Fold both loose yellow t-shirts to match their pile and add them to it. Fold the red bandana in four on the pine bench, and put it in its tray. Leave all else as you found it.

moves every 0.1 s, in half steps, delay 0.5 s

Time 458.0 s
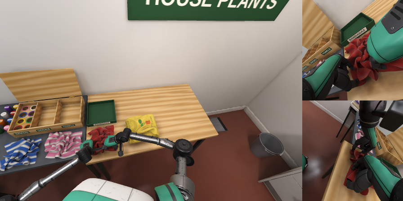C550 R455738338500600500400500500023t515520624i515572625m507543574r491541566l479540559e559678317 L426738336500600500539500408018t515477624i515431625m506456574r490459566l478461560e372688254

R503502497t500504499i500497499m500500497r500500497 Lr500499499l500499499
R504500494t500499501i499501501m500500497l501500498 Lm500500501
R505500491t499497501i499503501m500500497r500500497l500500498 Lr500500501l500500501
R507500491r500501498l500501498 Lm500500503r500500502
R508502488m499500500r500501500l500501500 Ll500500502
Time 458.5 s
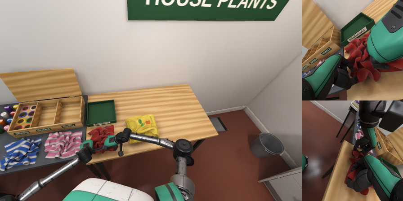C550 R456739338500600500400500500012t516526624i516564625m507543572r490541564l479540558e559678317 L426738336500600500539500408006t515468623i516437624m507456570r490459562l479461557e372688254

R510502487t500499501m499500502r500500502l500500501 Lm500500502r500500502
R509502486r500500503l500499502
R511502485t501498501m500500503l500499502 Lm500500501l500500501
R512502482r500500502 Lr500500501
R510502483i500500501m500500502l501500502 Lm499500501
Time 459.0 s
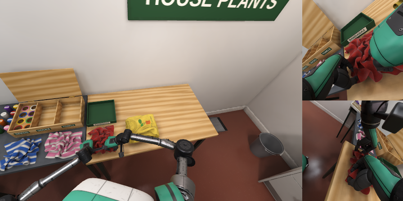C550 R457739336500600500400500500009t515529623i516563625m507543568r490541560l479540555e561678317 L426738336500600500539500408007t515468624i515437625m507456570r491459562l479461556e372688254

R507502491m500500502
Rr500500501
Lm500500501
hold
Rt500500501
